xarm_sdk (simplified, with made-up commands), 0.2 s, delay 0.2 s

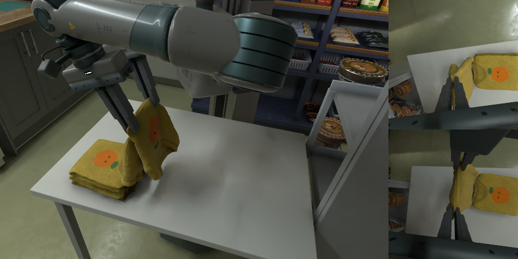R 322 329 252, -25 30 -92, 75 -54 -38, 7. L 393 429 251, -35 15 -92, 75 -55 -37, 7. Base. Camera 440 920 612, -30 -74 -60, -94 34 5
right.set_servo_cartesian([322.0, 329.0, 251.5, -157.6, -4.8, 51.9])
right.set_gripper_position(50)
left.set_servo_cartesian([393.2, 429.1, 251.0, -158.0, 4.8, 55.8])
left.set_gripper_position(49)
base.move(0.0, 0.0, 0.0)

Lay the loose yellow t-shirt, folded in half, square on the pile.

right.set_servo_cartesian([321.9, 329.2, 251.6, -157.6, -4.8, 52.0])
right.set_gripper_position(41)
left.set_servo_cartesian([393.1, 429.1, 251.1, -157.9, 4.8, 55.8])
left.set_gripper_position(47)
base.move(-0.1, 0.1, 0.0)
